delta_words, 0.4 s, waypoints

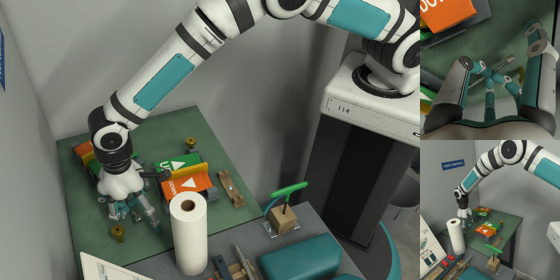R -196 726 535, 0 100 0, -81 0 -58, 3, tips 0 -8 133, 89 -29 145, 6 7 134, -6 8 134, -90 -29 145. Base. Camera 754, 0 69 73, 100 0 0

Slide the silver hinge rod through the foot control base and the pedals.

R left 5 away 6 tipaway 1 ccw 2 close 3t500504497i500500500m496496496r505493494l500500500
